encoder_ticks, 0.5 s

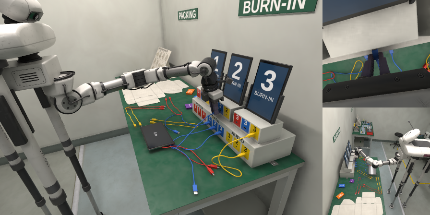R joints -24 89 78 76 -76 -94 -50, 877 -135 132, 21 0 -98, 0 -100 0, 14. Torso joints 599. Base. Camera 457 -784 546, 22 87 -45, 95 -29 -10
1772,3058,2932,2913,1180,976,1479,14,599,0,0,2048

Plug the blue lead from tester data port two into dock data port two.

1769,3057,2931,2921,1184,978,1476,0,599,0,0,2048
